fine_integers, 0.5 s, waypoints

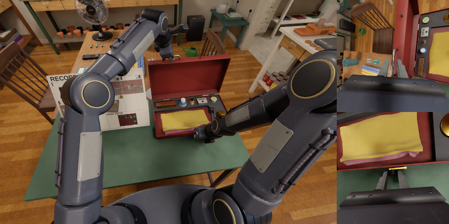R 379 -218 28, 35 14 -92, 0 -99 -16, 28. L 671 -120 299, 46 -34 -82, -87 0 -49, 22. Base. Head -9 52. Camera 48 -12 674, 61 -9 -78, -15 -99 0
37900,-21755,2781,-29394,450,-5389,2813,67054,-11955,29900,-19437,21339,-8878,2243,0,0,0,-1487,9003

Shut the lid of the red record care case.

37913,-21768,2605,-29387,449,-5368,813,67089,-12011,29792,-19439,21333,-8880,43,-1,-17,1,-1507,9006
